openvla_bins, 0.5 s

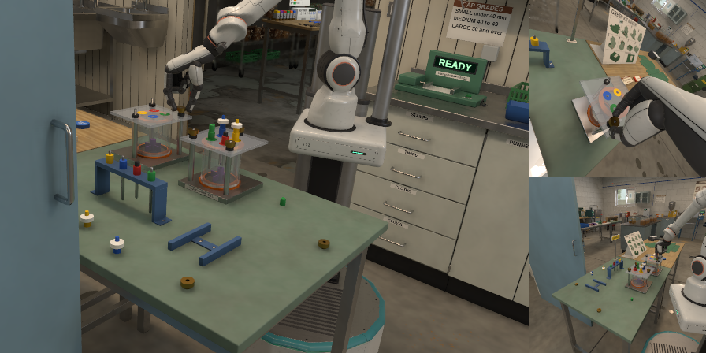R -258 -220 1638, -11 92 38, -99 -12 -1, 10, tips 17 43 177, 25 87 178, 10 63 99, -14 58 88, -31 58 79. Base. Camera 611, 11 -92 -37

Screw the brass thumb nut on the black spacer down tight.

128 128 128 128 128 128 33 123 117 130 131 139 130 128 128 128 128 128 128 128 128 128 128 128 128
